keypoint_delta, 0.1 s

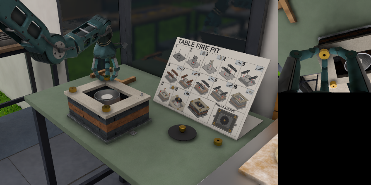R -145 472 1136, 0 100 -1, -1 -1 -100, 33, tips 0 -27 152, 21 12 151, -20 12 151. Base. Camera 603, -1 44 90, 100 2 0

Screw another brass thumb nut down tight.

R501500500473501498529501502t500500501i500500501m498501501 B500500500
